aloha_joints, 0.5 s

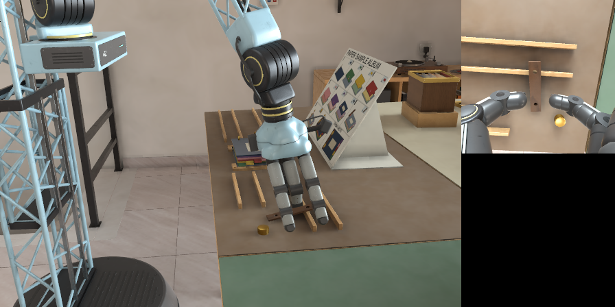R joints 44 57 2 89 12 28 31, 643 -497 47, 16 2 -99, 9 -100 0, 32, tips 0 -29 158, 30 124 157, 0 27 160, -30 125 157. Torso joints 665. Camera 526 -1330 448, -1 94 -34, 100 -1 -3
[0.768, 0.999, 0.028, 1.552, 0.209, 0.493, 0.550, 0.21, 0.000, -0.029, 0.158, 0.030, 0.124, 0.157, 0.000, 0.027, 0.160, -0.030, 0.125, 0.157, 0.665]

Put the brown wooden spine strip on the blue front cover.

[0.780, 1.030, 0.046, 1.543, 0.194, 0.475, 0.505, 0.21, 0.000, -0.029, 0.158, 0.030, 0.124, 0.157, 0.000, 0.027, 0.160, -0.030, 0.125, 0.157, 0.665]
